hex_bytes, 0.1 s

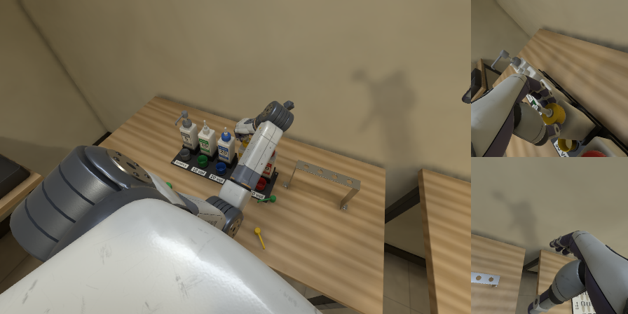R 417 200 321, 0 100 0, 69 0 72, 96, tips 15 -12 123, 21 106 124, 4 106 125, -13 107 122, -28 104 102. L 46 584 530, -2 100 1, 74 3 -68, 30, tips 15 -23 124, 23 -68 125, 6 -68 125, -10 -43 56, -22 -42 51. Base. Head 44 52. Camera 773, 0 79 61, 100 0 0

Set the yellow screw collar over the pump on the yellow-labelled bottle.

8008008008008008000008008008008008008008008008008008008008008008008027FC80680F802955D7B800800800800800800800800800800800800800800800800800800800800
